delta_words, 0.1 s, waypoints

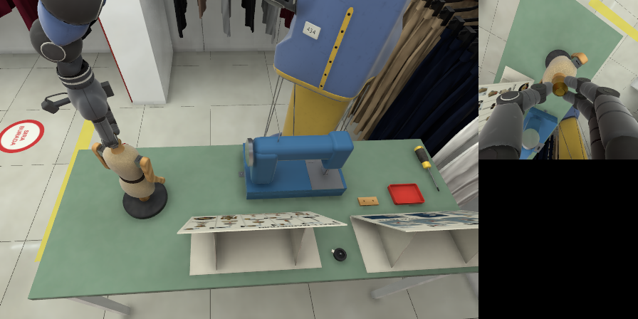R -314 542 441, -1 100 0, -49 0 87, 16, tips 0 -20 176, 15 19 177, -15 19 177. Base. Camera 904, 2 82 57, 100 -3 0

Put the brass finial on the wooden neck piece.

R left 3 cw 46 close 14t500519492i500484494m500485494 B500500500
